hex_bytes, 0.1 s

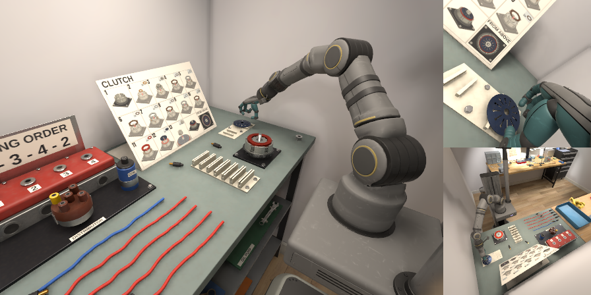R 130 401 943, -5 100 4, -73 -7 68, 24, tips 13 14 91, 13 65 91, 5 36 62. Base. Camera 452, 2 51 86, 100 -3 0

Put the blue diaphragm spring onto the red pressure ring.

7FC7FB85D800800800B41800800800800800800800800800800800800
